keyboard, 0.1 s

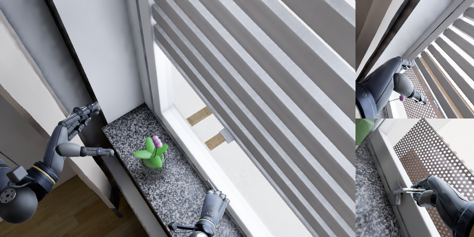R 127 1299 282, 33 89 33, 21 -41 89, 0, tips 17 59 117, 30 63 127, 4 49 122, -12 49 122, -28 51 110. L -174 721 312, 93 16 35, 35 0 -94, 96, tips 15 12 123, 21 -106 124, 4 -106 125, -13 -107 122, -28 -104 102. Camera 1427, -1 91 42, 100 1 0

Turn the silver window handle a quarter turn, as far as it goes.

R> d2 f3 s3 i3 j2
